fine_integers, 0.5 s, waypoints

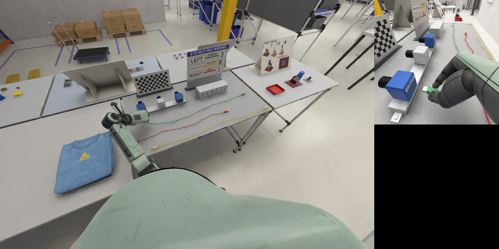R 730 69 73, 57 -2 -82, -6 -100 -1, 2, tips 21 41 149, 21 70 150, 8 54 75, -14 52 67. Base. Head -20 54. Camera 99 -25 748, 55 -20 -81, -35 -94 0
73038,6919,7310,29885,-900,9420,199,2115,4130,14901,2135,7044,15010,845,5436,7529,-1357,5192,6744,0,0,0,-3528,9422

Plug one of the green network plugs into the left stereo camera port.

74665,6816,7063,30091,-321,9281,16,2279,5116,14643,2276,5999,14688,843,5440,7523,-1355,5239,6738,0,0,0,-3528,9422
